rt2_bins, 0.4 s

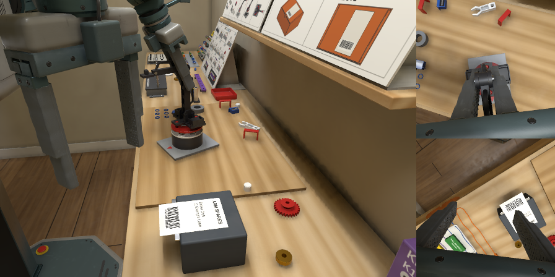R 423 -371 246, 0 0 -100, 59 80 0, 97. L 542 60 201, 36 19 -91, 46 -89 0, 19. Camera 522 -689 433, 9 88 -47, 99 -10 0

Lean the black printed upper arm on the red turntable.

0 128 128 128 128 128 128 62 128 128 120 128 128 128 238
